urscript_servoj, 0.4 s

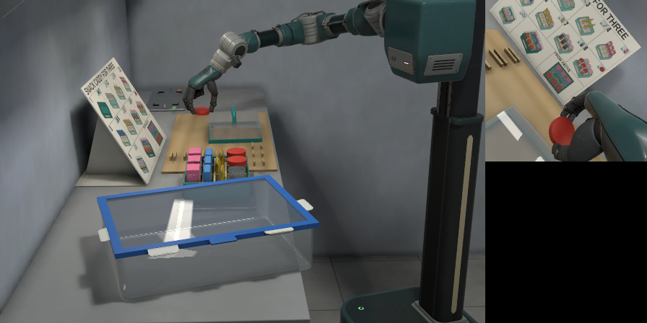R joints 50 71 -56 96 56 -53 27, 580 -383 94, 3 -7 -100, 100 1 3, 43, tips 15 16 124, 24 74 125, 6 75 125, -10 42 57, -22 41 51. Torso joints 685. Base. Camera 1013 1654 644, -25 -91 -33, -96 27 -2
servoj([0.8653, 1.2333, -0.9716, 1.6750, 0.9845, -0.9285, 0.4751])
rq_move(140)
set_thumb([0.015, 0.016, 0.124])
set_index([0.024, 0.074, 0.125])
set_middle([0.006, 0.075, 0.125])
set_ring([-0.010, 0.042, 0.057])
set_little([-0.022, 0.041, 0.051])
set_torso([0.685])
set_base([0.000, 0.000, 0.0000])

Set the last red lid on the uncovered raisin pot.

servoj([0.9272, 1.0961, -1.0056, 1.8019, 0.8774, -1.0538, 0.5267])
rq_move(179)
set_thumb([0.016, 0.035, 0.121])
set_index([0.023, 0.065, 0.124])
set_middle([0.006, 0.065, 0.123])
set_little([-0.021, 0.041, 0.052])
set_torso([0.684])
